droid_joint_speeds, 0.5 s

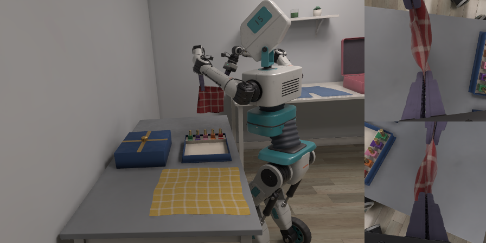R joints 117 43 -93 102 -67 73 0, 484 -87 292, 23 41 -88, 87 -50 0, 2. L joints 114 3 -98 46 -64 101 -75, 549 30 288, -3 -7 -100, -87 49 -1, 3. Torso joints 315. Base. Camera -792 1341 648, 74 -61 -29, -65 -75 -8

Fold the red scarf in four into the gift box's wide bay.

[-0.08, -0.23, 0.12, -0.70, 0.27, 0.47, -1.04, 1.00, 0.09, 0.21, 0.06, 0.25, 0.18, -0.11, 0.75, 1.00, -0.001, 0.000, 0.000, 0.000]
